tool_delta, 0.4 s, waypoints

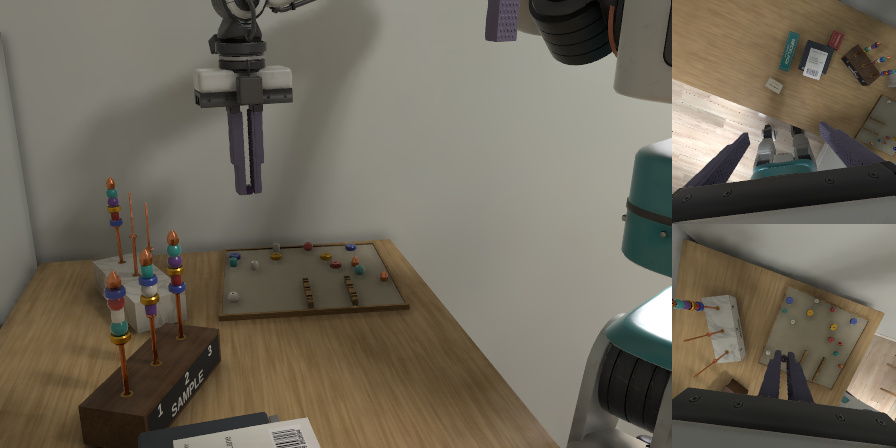R -128 251 921, 1 100 0, 93 -1 37, 11. L 162 13 422, 0 100 0, -66 0 75, 128. Base. Camera 416, 0 32 95, 100 0 0

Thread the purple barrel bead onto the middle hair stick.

R505432444501501521497 L500500500500500500500 B500500500
